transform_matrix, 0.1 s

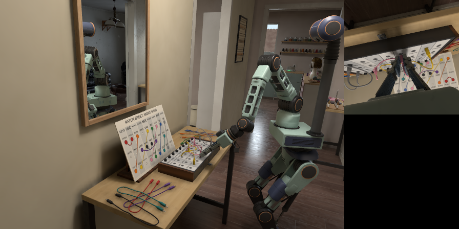R 545 262 882, 69 -20 -70, 28 96 0, 11. Base. Camera 622 1502 1450, 8 -96 -28, -99 -9 3
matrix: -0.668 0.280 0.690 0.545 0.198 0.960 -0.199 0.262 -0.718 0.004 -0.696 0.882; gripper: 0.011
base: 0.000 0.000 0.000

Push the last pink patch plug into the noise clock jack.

matrix: -0.672 0.279 0.686 0.544 0.199 0.960 -0.196 0.263 -0.713 0.005 -0.701 0.877; gripper: 0.000
